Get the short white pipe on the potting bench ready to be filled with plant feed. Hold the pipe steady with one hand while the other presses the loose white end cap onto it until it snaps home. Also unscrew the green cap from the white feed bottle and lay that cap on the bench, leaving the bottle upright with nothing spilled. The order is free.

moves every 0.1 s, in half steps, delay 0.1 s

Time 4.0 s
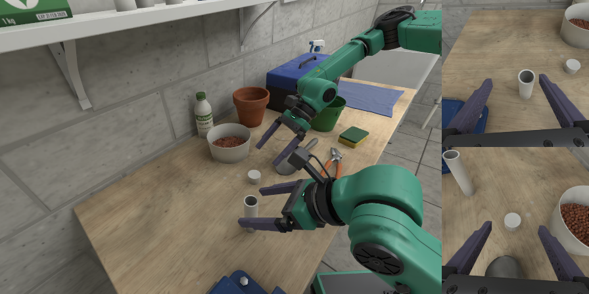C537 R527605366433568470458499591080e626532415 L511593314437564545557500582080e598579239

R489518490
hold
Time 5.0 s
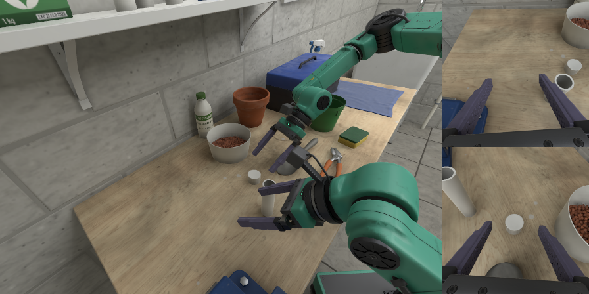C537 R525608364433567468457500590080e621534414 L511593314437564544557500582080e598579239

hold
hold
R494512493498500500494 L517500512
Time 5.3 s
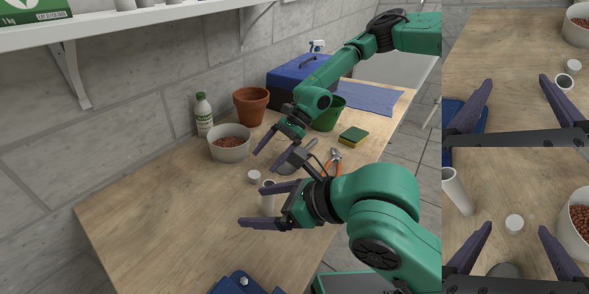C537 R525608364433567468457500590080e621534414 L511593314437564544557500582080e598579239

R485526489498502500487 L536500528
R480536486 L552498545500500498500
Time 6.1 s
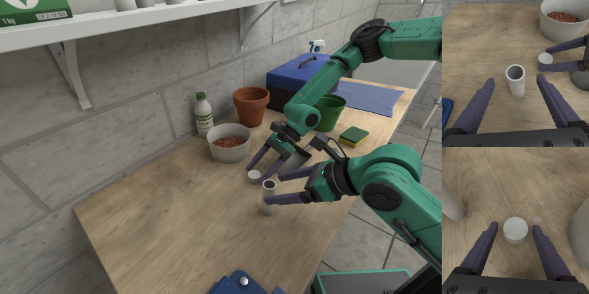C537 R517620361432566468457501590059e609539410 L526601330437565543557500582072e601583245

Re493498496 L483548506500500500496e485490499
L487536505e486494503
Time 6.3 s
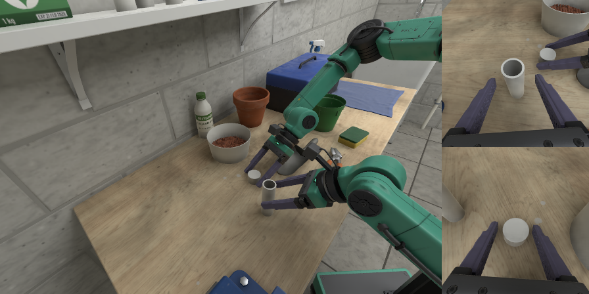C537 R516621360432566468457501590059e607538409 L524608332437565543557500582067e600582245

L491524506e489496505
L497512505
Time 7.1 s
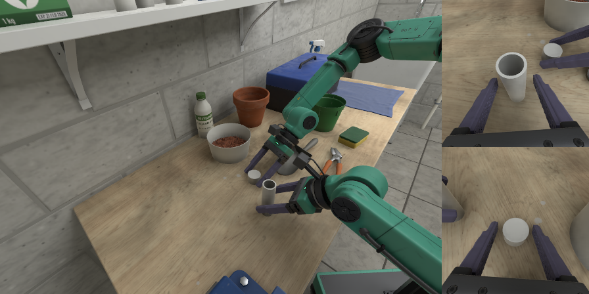C537 R516621360433567468457500590047e606538409 L522614333437565543557500582045e598581246

R504498499500500500490 L502498500500500500490
R503498497500500500490 L502498500500500502490
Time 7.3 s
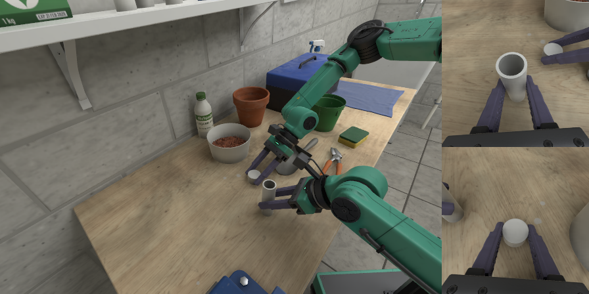C537 R516621360432567468458500591040e607539409 L522614333437565543557500582031e598581246

R503498497500500500490 L502498500500500502490
hold
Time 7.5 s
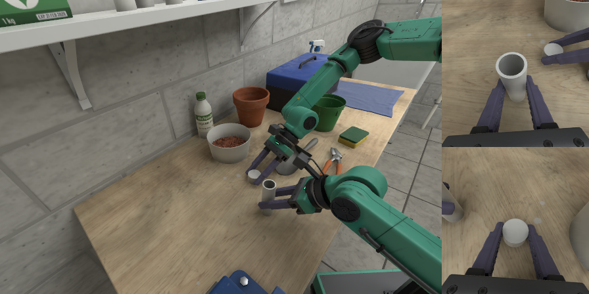C537 R516621360432566468458500591040e607539409 L521614333437565543557500582031e598581246

hold
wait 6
R504476491500498500500
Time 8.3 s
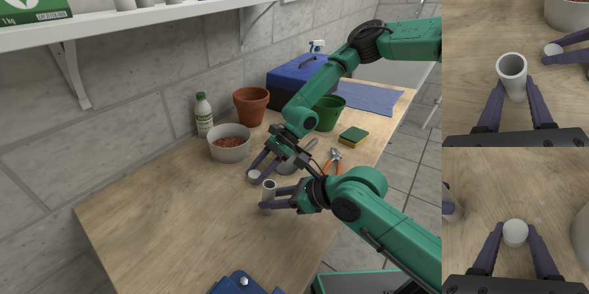C537 R516621360432567468458500591040e607539409 L522614333437564543557501582031e598581246

R507452488500496500500
R510426483500494500500
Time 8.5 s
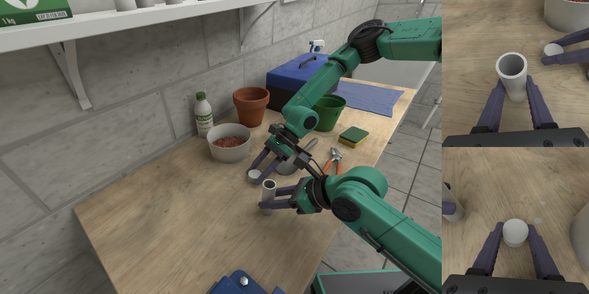C537 R517620360433567468457501590040e607538409 L521614333437564543557500582031e598581246

R513414478500492500500
R519418468500482500500
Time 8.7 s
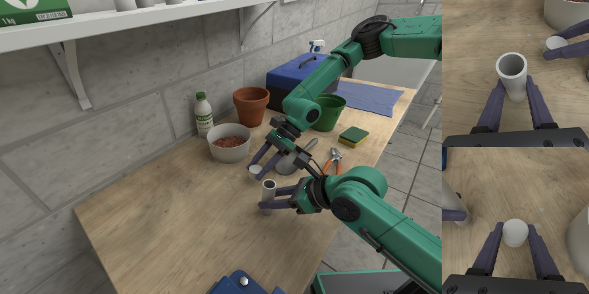C537 R517613359433567466455501590040e610536411 L521614333437564543557500582031e598581246

R524430457500472500500
R528444454500466500500
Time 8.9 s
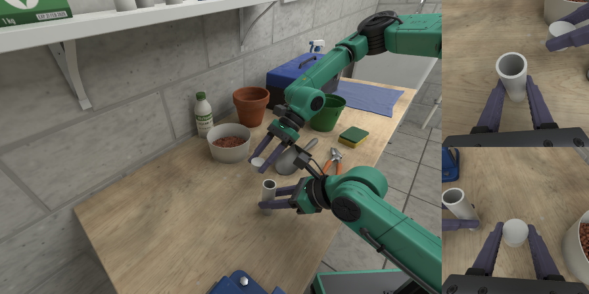C537 R519604356435567463451500587040e614534412 L522614333437564543557501582031e598581246

R528456454500464500500
R526464456498466500500 L501498498
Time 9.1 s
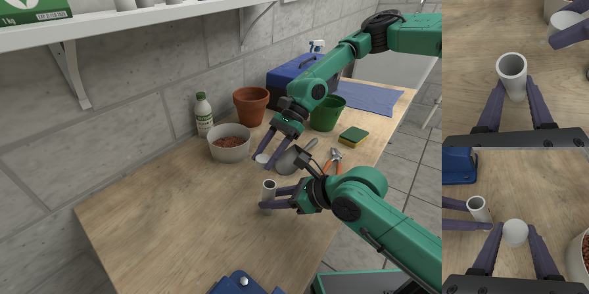C537 R522598351441567456440500580040e616533413 L522614333437564543557501582031e598581246

R525468461498468500500
R522472466499474502500
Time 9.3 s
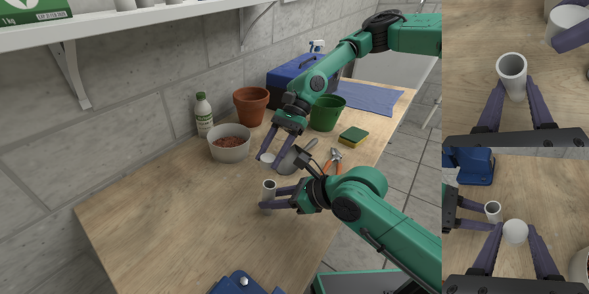C537 R524594347447567448431500572040e616533413 L522614333437564543557500582031e598581246

R521480470500478502500
R518490473500484500500
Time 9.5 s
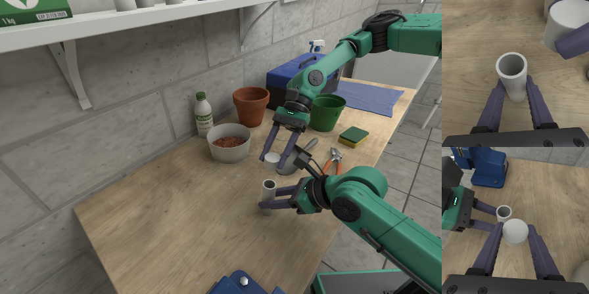C537 R527591343452566443424500565040e616533413 L522614333437565543557500582031e598581246

R517498475500488500500
R511502485
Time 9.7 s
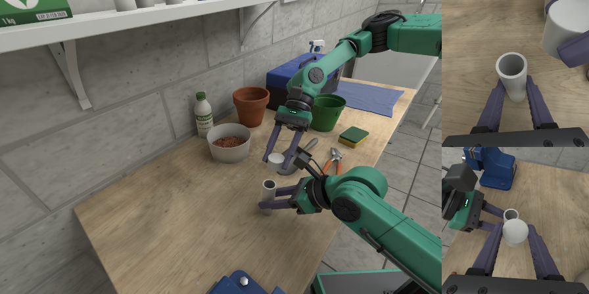C537 R528590341456566440420500559040e615533413 L522614333437564543557501582031e598581246

R505500495500498500500
hold
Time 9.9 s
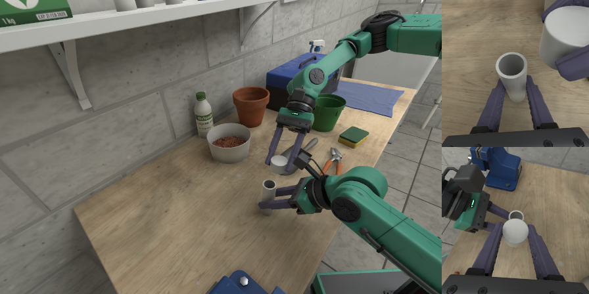C537 R529590339457566439418500557040e615534413 L522614333437564543557500582031e598581246

hold
hold
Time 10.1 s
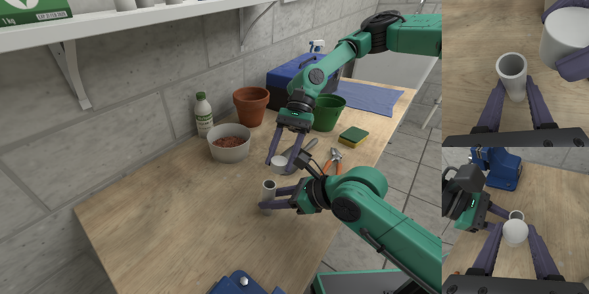C537 R529590339458566438418500557040e615534413 L522614333437564543557501582031e598581246

R498498490497500503500
R491498482491500506500
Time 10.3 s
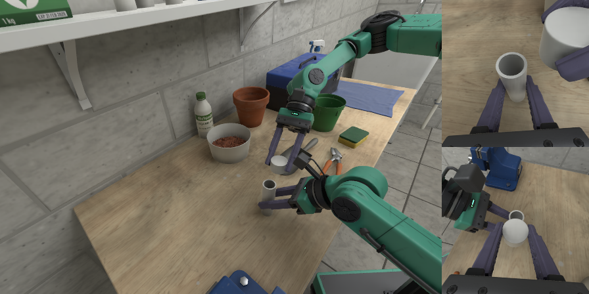C537 R529590339457566438418500557040e615534413 L522614333437564543557501582031e598581246

R486498477486500510500
R484498475484500510500
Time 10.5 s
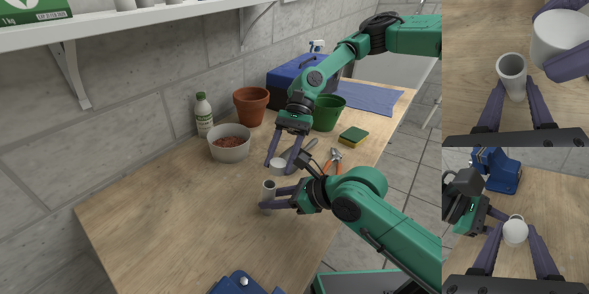C537 R528590337456563436418501557040e614534412 L522614333437564543557501582031e598581246

R485500475486500510500
R486502479488502509500
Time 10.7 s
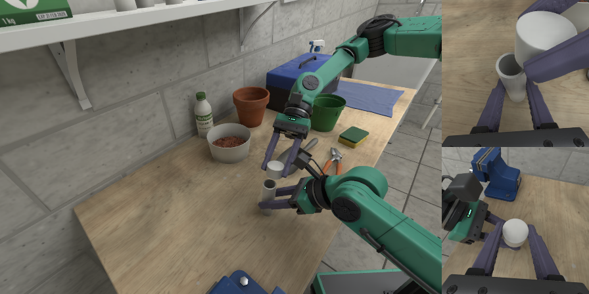C537 R526590334454557432417501556040e613536412 L522614333437565543557501582031e598581246

R489502480490502509500e488510495
R491504482493500506500e488508495
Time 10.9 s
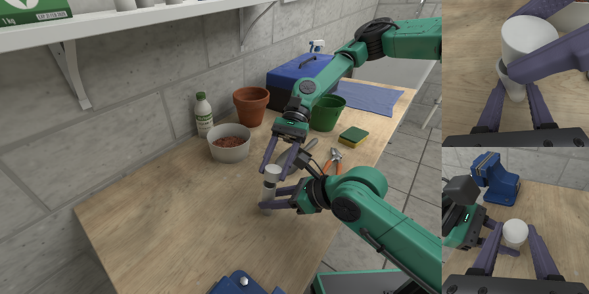C537 R524591332452553430418501557040e612538411 L521614333437565543557501582031e598581246

R495506489
R501508496
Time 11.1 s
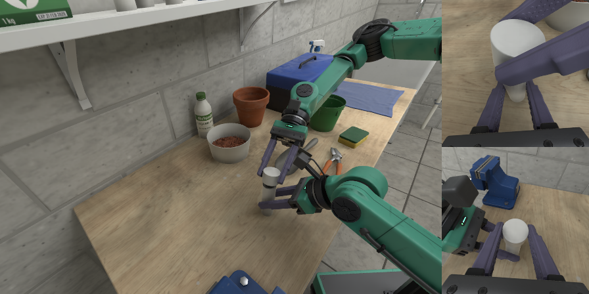C537 R523592331451550429418501557040e611538411 L522614333437564543557501582031e598581246

R502506500
R501506498
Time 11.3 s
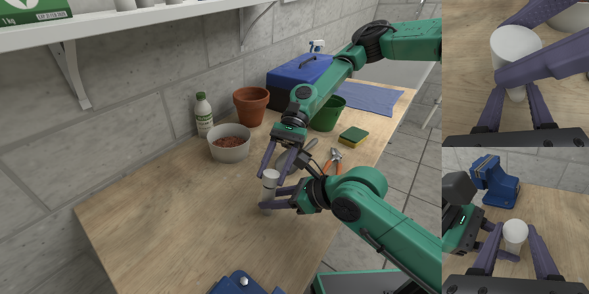C537 R523593330451550429418501557040e610539410 L521614333437565543557500582031e598581246

R501504496
R498500492
